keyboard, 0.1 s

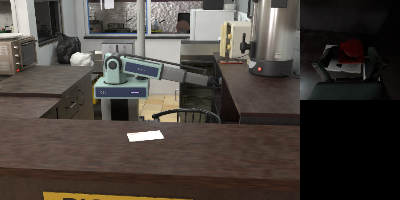R 676 665 2166, 90 44 6, 7 0 -100, 96. Base. Camera 784, 0 30 95, 100 1 0

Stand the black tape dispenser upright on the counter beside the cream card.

> x39
